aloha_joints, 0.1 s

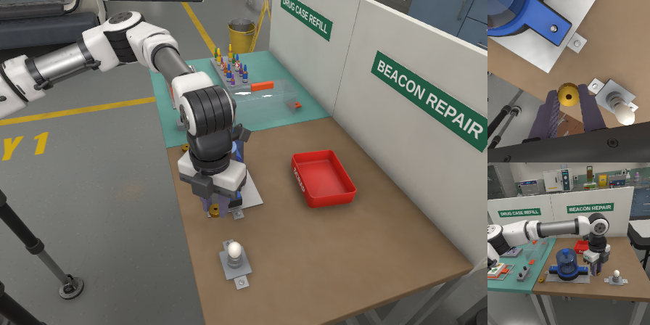R joints -5 103 89 96 78 90 -128, 620 -365 851, 0 0 -100, 59 -81 0, 25. Torso joints 508. Camera 481 -725 1322, 36 64 -68, 88 -48 1
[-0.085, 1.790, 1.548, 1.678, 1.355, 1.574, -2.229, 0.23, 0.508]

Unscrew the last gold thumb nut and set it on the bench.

[-0.079, 1.761, 1.567, 1.694, 1.387, 1.555, -2.091, 0.14, 0.508]
